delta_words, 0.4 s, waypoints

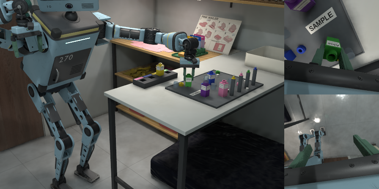R -524 398 1425, 0 100 0, -66 0 -75, 110. L 277 655 1767, 0 100 1, -100 0 5, 35. Base. Camera 736, 0 40 92, 100 0 0

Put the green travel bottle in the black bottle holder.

R right 0 tipaway 0 L left 32 up 33 away 75 cw 14 close 4 B500500500
